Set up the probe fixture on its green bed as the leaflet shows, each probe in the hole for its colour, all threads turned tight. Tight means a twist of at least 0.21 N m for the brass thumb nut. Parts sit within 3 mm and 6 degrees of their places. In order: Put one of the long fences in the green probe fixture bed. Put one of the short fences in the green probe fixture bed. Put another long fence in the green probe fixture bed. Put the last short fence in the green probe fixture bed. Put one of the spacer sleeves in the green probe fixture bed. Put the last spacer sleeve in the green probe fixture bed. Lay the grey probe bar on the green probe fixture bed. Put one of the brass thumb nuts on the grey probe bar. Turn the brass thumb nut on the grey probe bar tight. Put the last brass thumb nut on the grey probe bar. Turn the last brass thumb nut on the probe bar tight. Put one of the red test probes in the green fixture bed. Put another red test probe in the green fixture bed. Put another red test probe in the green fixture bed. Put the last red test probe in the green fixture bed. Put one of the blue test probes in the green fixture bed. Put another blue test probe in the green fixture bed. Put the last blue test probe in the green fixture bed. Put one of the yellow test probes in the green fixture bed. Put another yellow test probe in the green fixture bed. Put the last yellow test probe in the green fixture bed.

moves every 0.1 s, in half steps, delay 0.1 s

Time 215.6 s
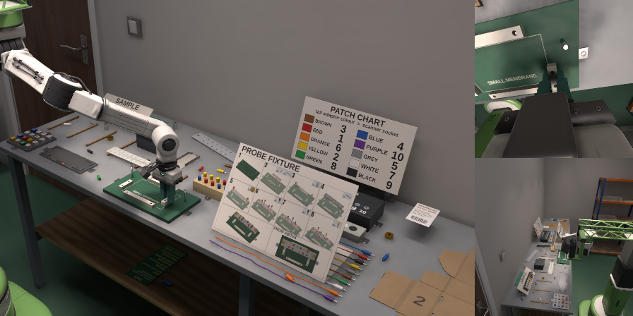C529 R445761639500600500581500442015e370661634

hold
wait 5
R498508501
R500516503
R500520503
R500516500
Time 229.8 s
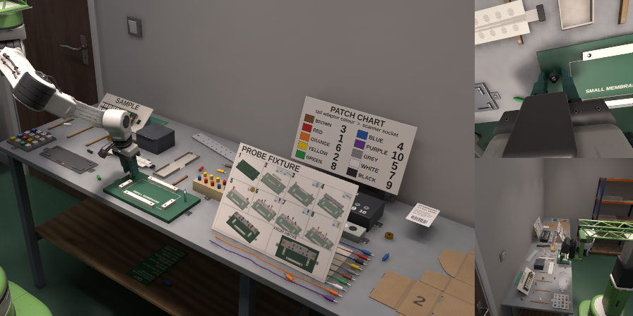C529 R406756685512598516581500442032e353651620

R484412536498500501500
R470438568497500502500
R459472597496500505500e549502534
R454492610496500505500e562526541
R453498608495500504500e569530551
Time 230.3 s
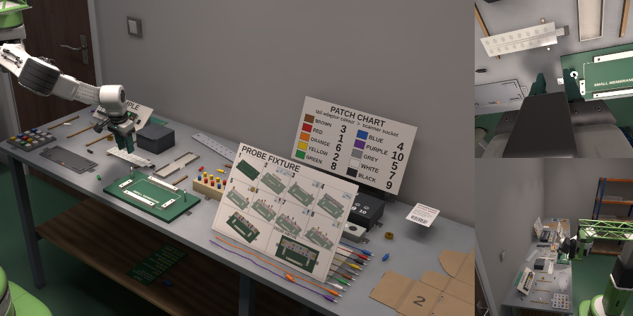C529 R398743704509599513581500442038e361645626

R451500610495500504500e573536560
R451500610495500504500e577536572
R451500610495500504500e577540585
R453500608497500502500e573534593
R453500608497500502500e568534604
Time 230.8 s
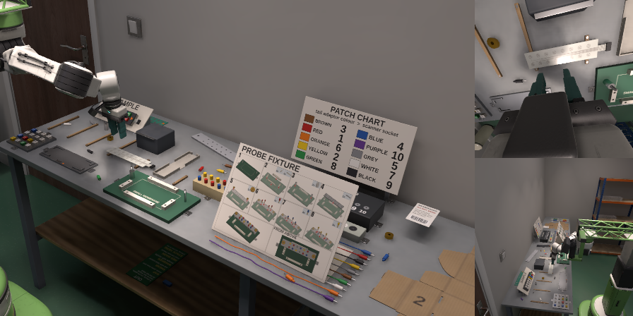C529 R384743735507599509581500441038e381655647

R454498610495500504500
R453500608496500505500
R451500610496500505500
R453500608495500504500e537524629
R452500611495500504500e529514635
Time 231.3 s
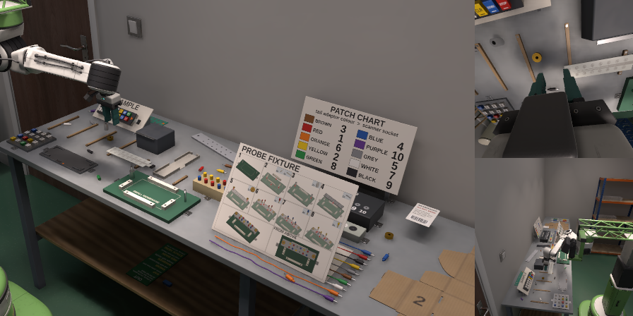C529 R371743765503600504581500441038e394663679

R453498608497500502500
R453500608497500502500
R457516601497500502500
R462532587497500502500
R474550556e485534568
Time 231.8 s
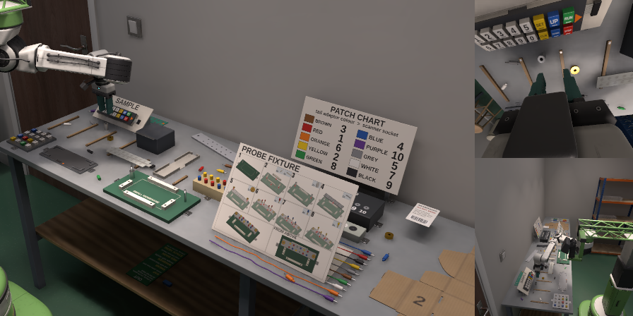C529 R360747789501600500581500441038e395669712

R487560527e487534534
R499552508501500502500
R501536502
R502516499
hold
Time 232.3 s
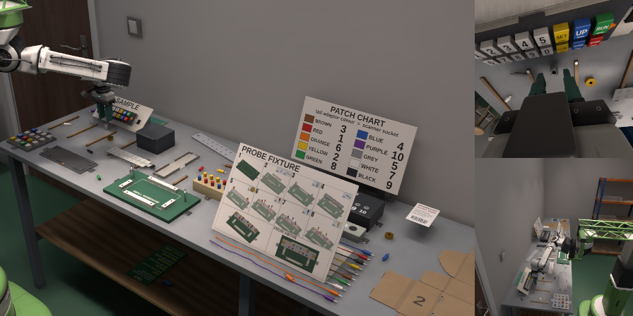C529 R359758792500600500581500441038e393676716

hold
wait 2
R499518498
R497536500
R497540500
R500528500
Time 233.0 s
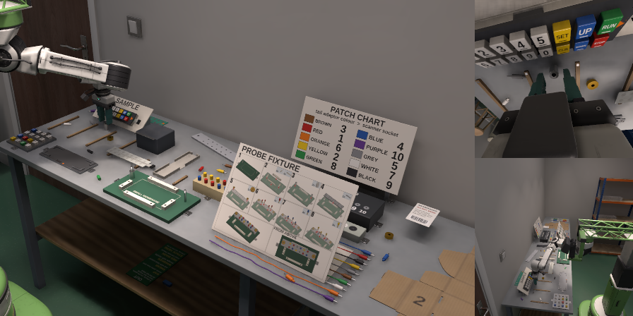C529 R359763792500600500581500441038e391679716

R500514500
hold
hold
R500500500
R500500500500500500471
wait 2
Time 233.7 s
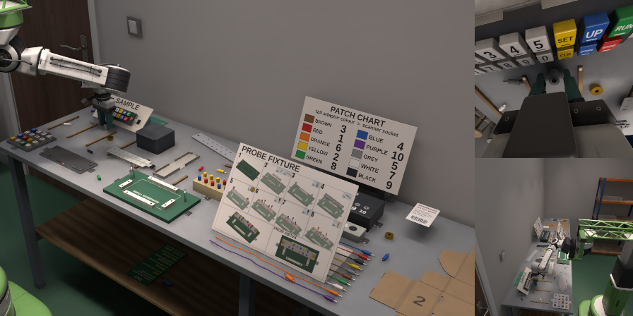C529 R359766792500600500581500441038e391681716

hold
hold
hold
hold
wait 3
R500480500
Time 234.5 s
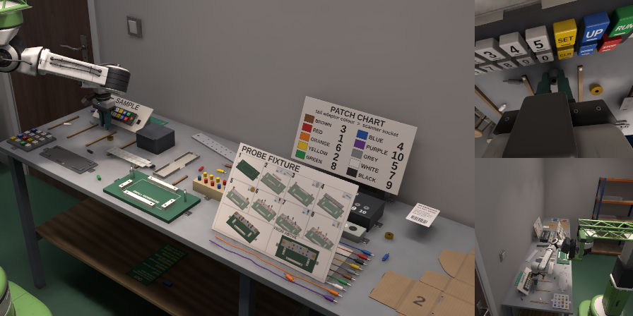C529 R359766792500600500581500441018e391681716

R500458500e508470501
R502434499e513454501
R499420498
R499416498
R500422500
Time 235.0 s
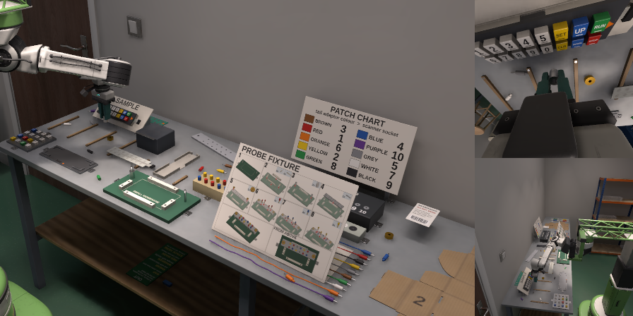C529 R359749792500600501581501441018e394671715

R500440500
R500458500
R502478499
hold
hold
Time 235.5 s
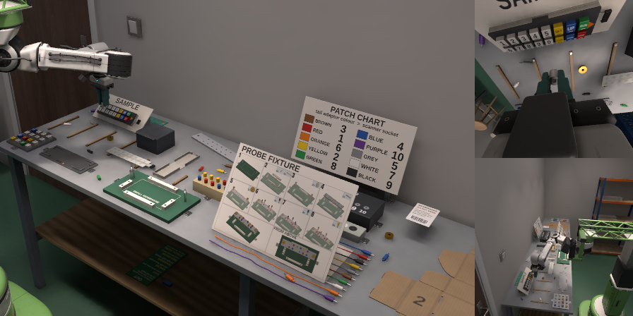C529 R359739792500600500581500441018e395665715

hold
B500497500
B500489500
R500500500 B500477500
B499465501
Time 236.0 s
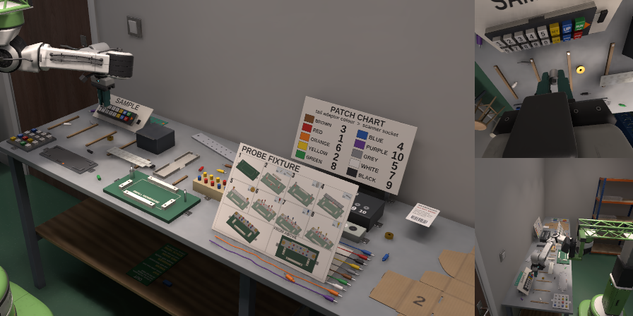C529 R364739788500600500581500441018e399665712

B499456501
B499450501
B500447501
B500447501
B499451500
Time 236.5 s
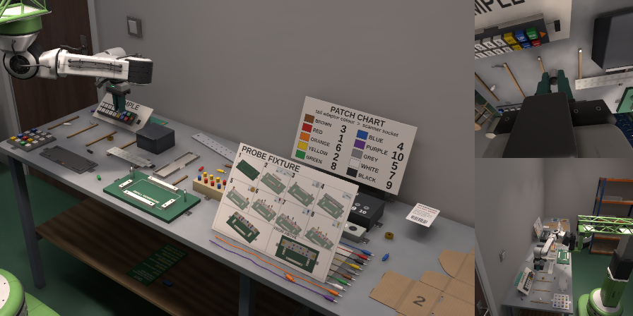C529 R384739774500600500581501441018e420665697

B499457500
B499466501
B500478501
B500490500
R498500501499500498500
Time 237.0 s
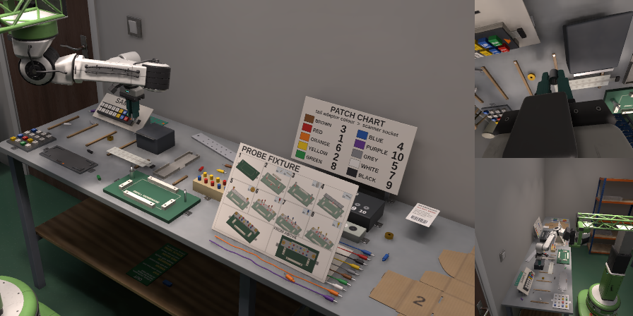C529 R396739764500600500581501441018e433665688

hold
hold
hold
R513498476
R525500450
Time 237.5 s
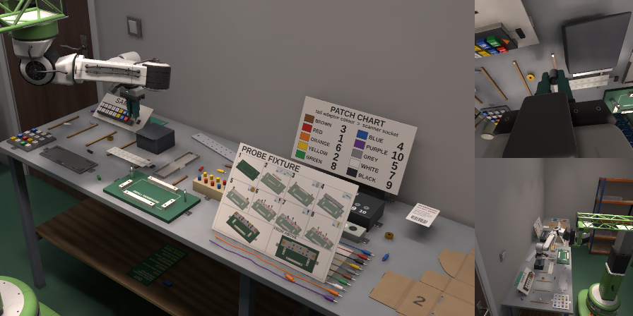C529 R398739761500600500581500441018e433665686

R542500421
R549500403e505486390
R556498393e500474380
R556498393
R556500393
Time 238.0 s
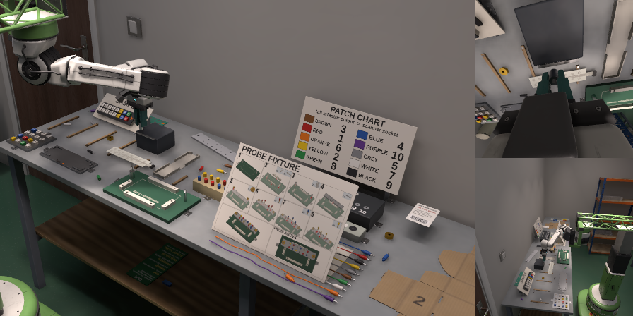C529 R410739738500600500581500441018e433661657

R555500392
R555500392e466472387
R556498393e459466392
R556498393e454468402
R556500393
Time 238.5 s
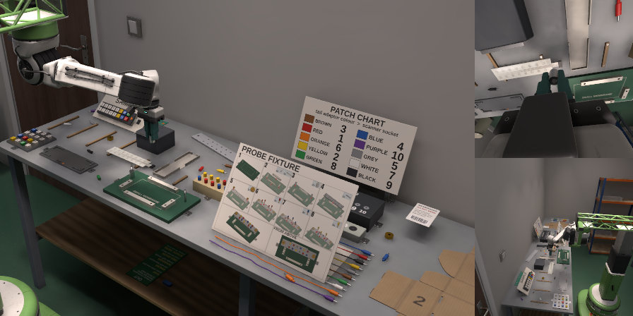C529 R426739707500600500581500442018e424654628

R556500393
R556498393
R556500393
R556500393e448470441
R556500393
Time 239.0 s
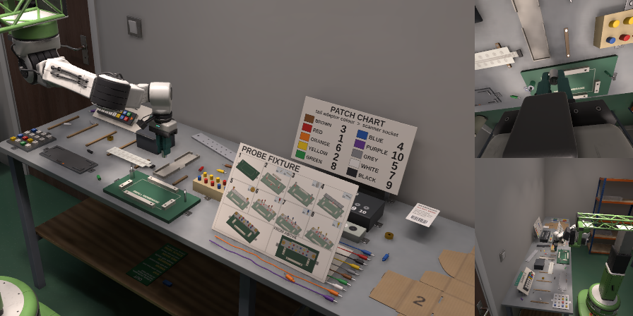C529 R441739679500600500581500442018e409648608

R556500393
R557504395
R556512396
R548538406e481512484
R540564422e493536493
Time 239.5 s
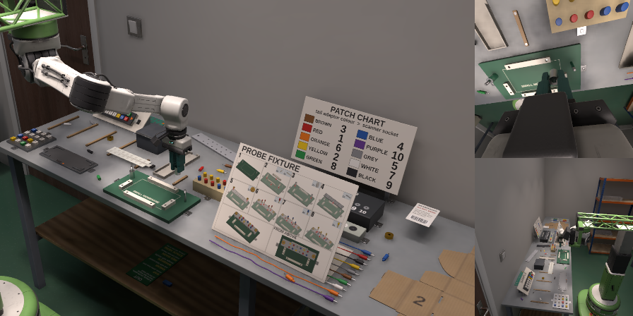C529 R454743654500600501581501441018e400647599

R527578449
R515572472
R503528488
R500492493
R501502502500500500500
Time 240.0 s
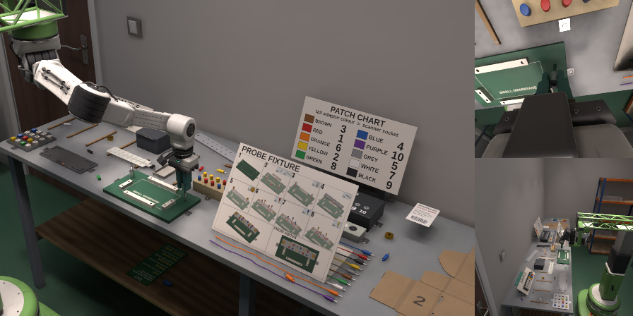C529 R459752647501600501581500442018e399653599

hold
hold
hold
hold
R501492502
R503488500500500503500
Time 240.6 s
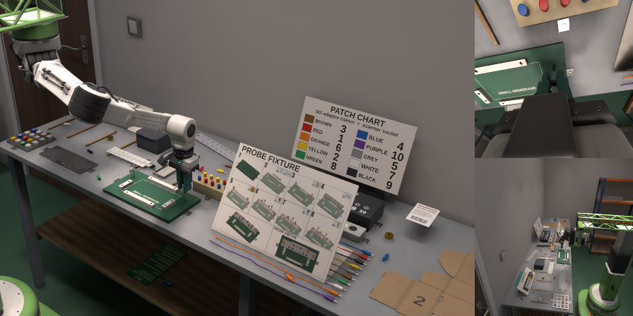C529 R459752647501600501581500442018e400653599

hold
hold
hold
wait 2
R499510498
R498520497
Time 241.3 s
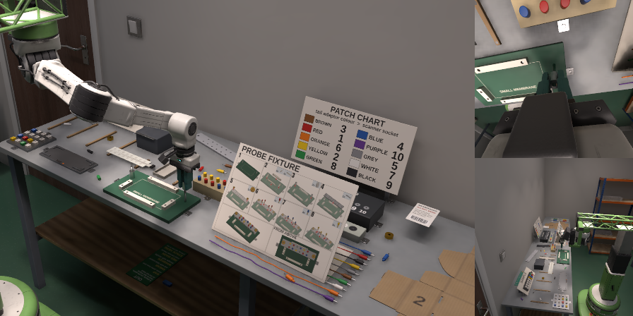C529 R459751647500600500581500442018e400653599

R498526497
R500522500
R500514500
hold
hold
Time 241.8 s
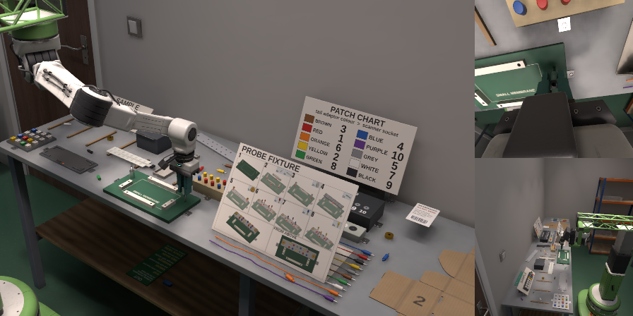C529 R459756647500600500581501442018e400656599

hold
hold
hold
R498498501
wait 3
R500512500
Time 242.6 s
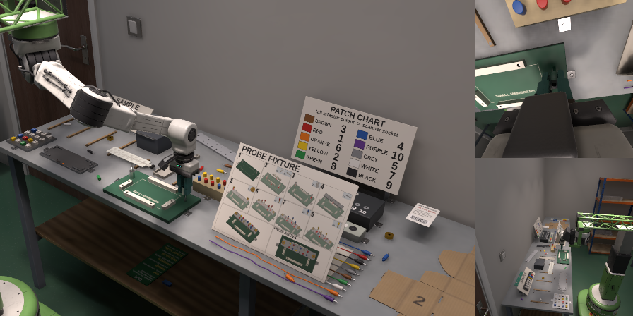C529 R459756647500600500581500442018e400656599

R500524500
R498530501
R500528500
R500524500
R500520500
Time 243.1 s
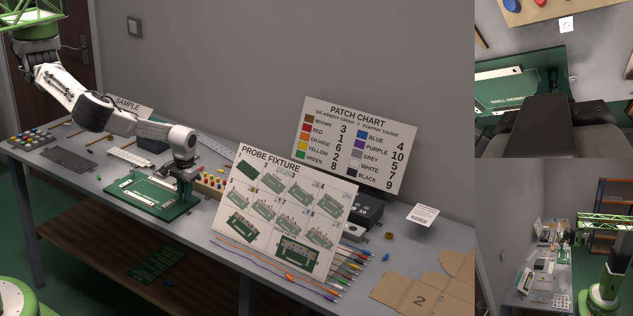C529 R459763647500600500581501442018e401661600

hold
hold
hold
R498500501500500500514
hold
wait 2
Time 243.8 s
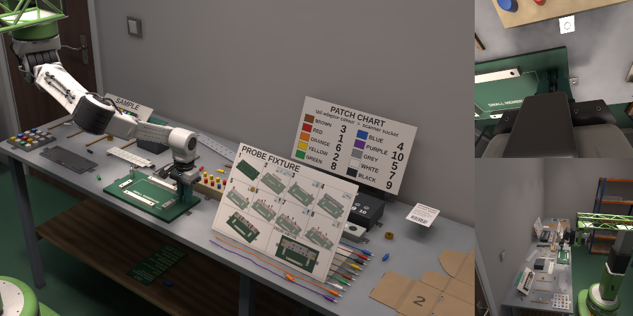C529 R459764647500600500581500442023e401662601

hold
hold
hold
hold
R500472500500500500540e500474497
R500444500500500500540e497452492
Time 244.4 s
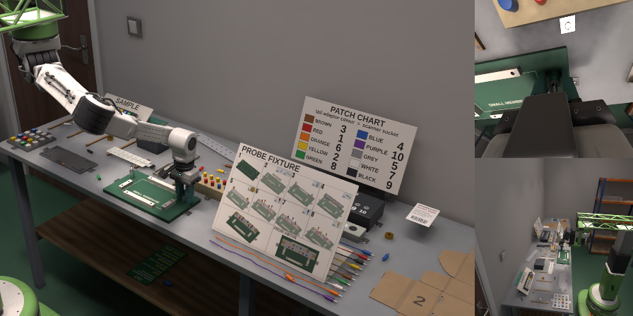C529 R459763647500600500581501442032e401661600

R503414508500496500540
R505404524500492500540
R514422557500480500540
R521456591500468500534e549474544
R524484613500460500500e567494563
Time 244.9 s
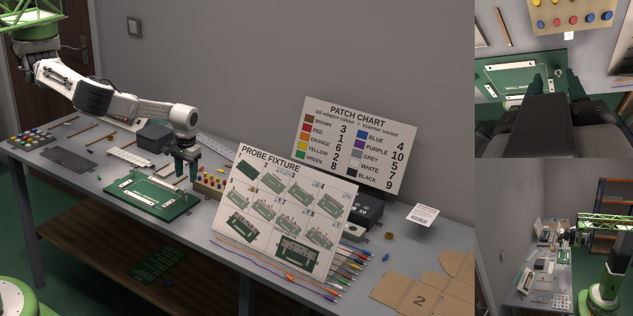C529 R462743662500600500590500457062e406648604

R525494617500458500500e567506573
R527500616500458500500e566512578
R525502617500458500500e561516582
R527494616500458500500e557510587
R525502617500458500500e554514589
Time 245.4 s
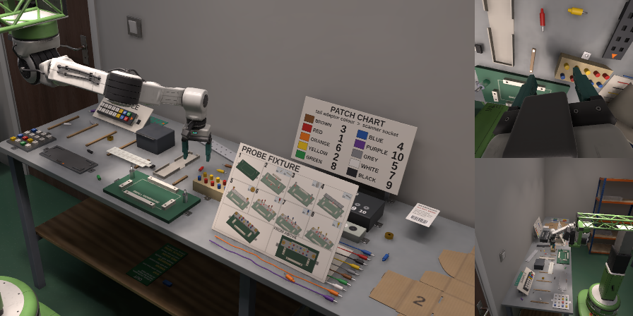C529 R468743689499600500600501491074e422651625

R528500618502458499500e548510594
R527498616502458499500
R527498616500458500500
R525498617499458498500
R525500617499458498500e522516610
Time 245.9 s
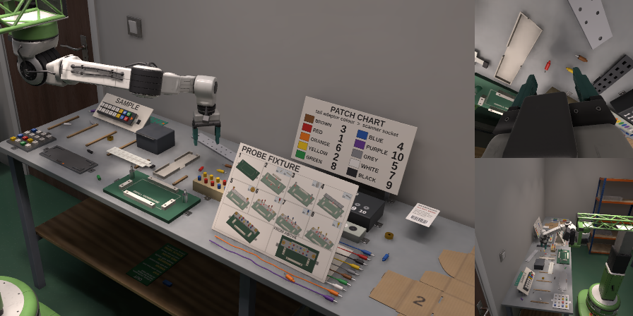C529 R475743721499600500596501529074e433655652

R527498616502458499500e517512616
R527500616502460499500e508516617
R524508613502460499500e500522623
R520538594500466500500
R515566566499476498500
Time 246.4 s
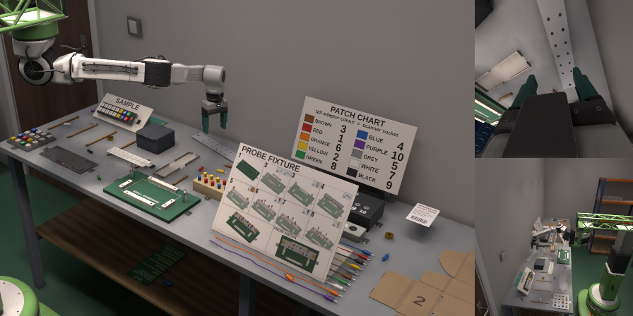C529 R482748752499600500578501563074e434661684

R508580531500488497500
R504572509
R503554498
R502536499
R500518500
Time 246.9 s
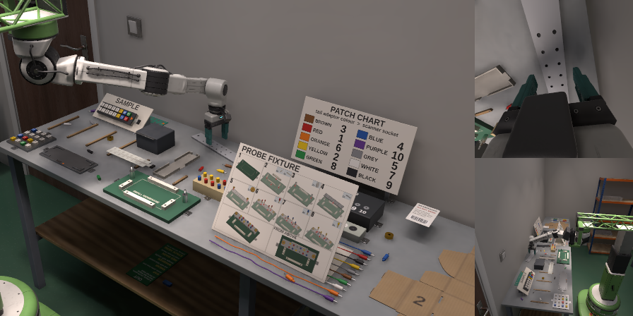C529 R483762754500600500575500566074e430673693

hold
hold
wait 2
R500512497
R502526496
R500530497
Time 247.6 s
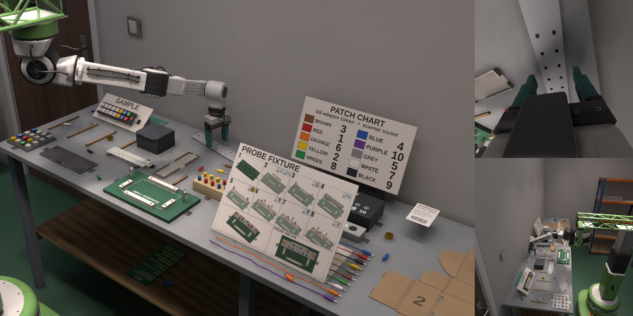C529 R483766754500600500576500565074e429675694

R499522498
R500510500
hold
hold
hold
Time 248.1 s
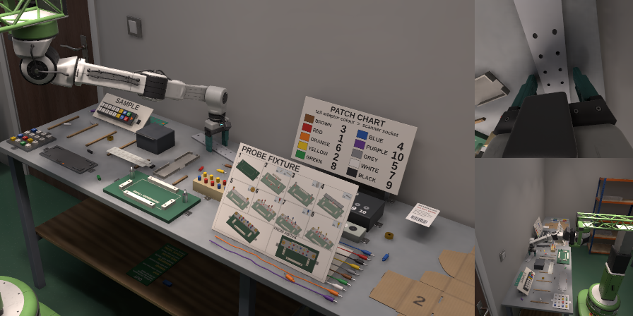C529 R483769754500600500576500566074e428677695

R500500500500502500468
hold
hold
hold
hold
hold
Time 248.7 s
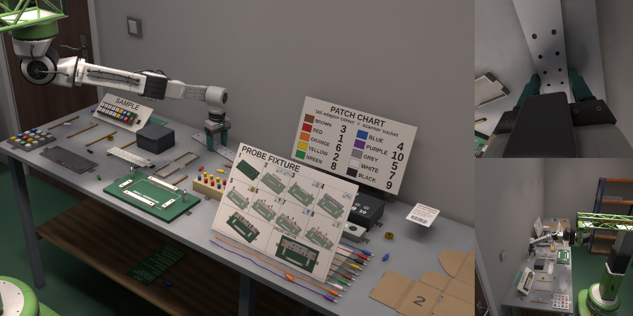C529 R483769754500600500576500565054e428678696

hold
hold
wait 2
R499472498e512476489
R499442498e519456474
R500410497e523440466
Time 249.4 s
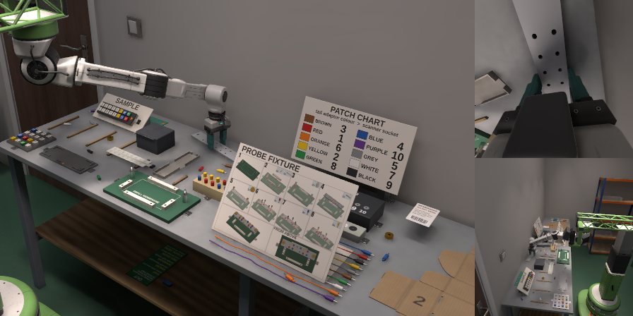C529 R483761753500600500576500565054e430673693

R495396494e522432459
R482400468500496500500
R466424438498494501500
R451458412500494503500e510458380
R443484400500492503500e499468375
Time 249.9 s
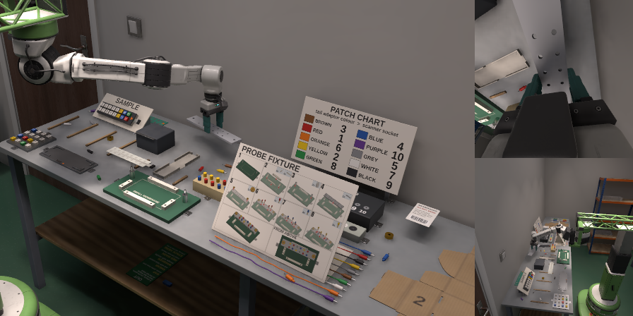C529 R477743743501600500574500567054e435657672

R440498393501492502500e491476378
R440500396500492500500e484474386
R439502394498492501500e476480391
R440500395498492501500e470482393
R440498395501492502500e461480395
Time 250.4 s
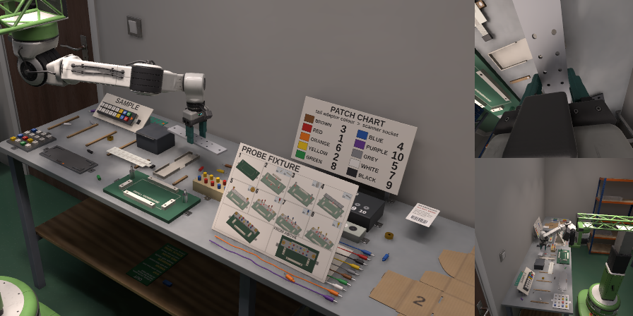C529 R459743712501600500568500573054e430651641

R438500397501492502500e455484399
R440500396500492500500e449478401
R440500396498492501500
R443498396498492501500
R439502398500492503500
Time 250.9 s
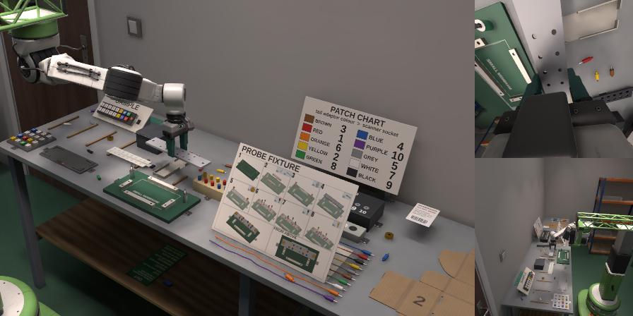C529 R444743685500600500563500578054e416646616

R442498402500492500500
R445502406500492500500e427476429
R459518429
R475532454500498500500
R488536479500498500500
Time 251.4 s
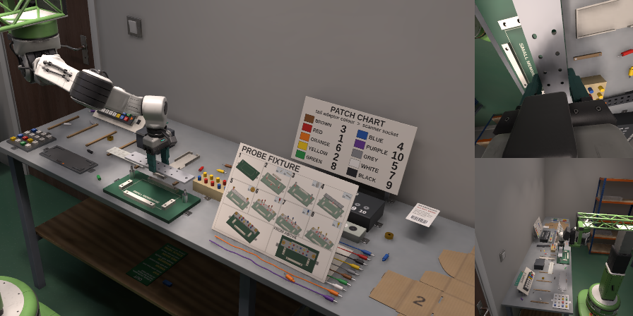C529 R433746667500600500559500581054e400645599

R497530492
R500516500
R500504500
hold
hold
hold
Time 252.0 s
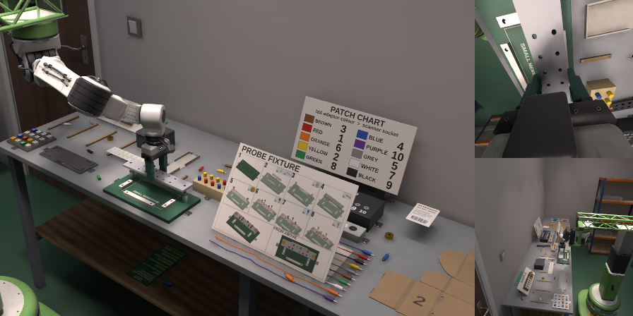C529 R433751665500600500558500581054e400648599

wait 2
R500508503
R500518503500502500500
R500524503
R500524500
R498522501
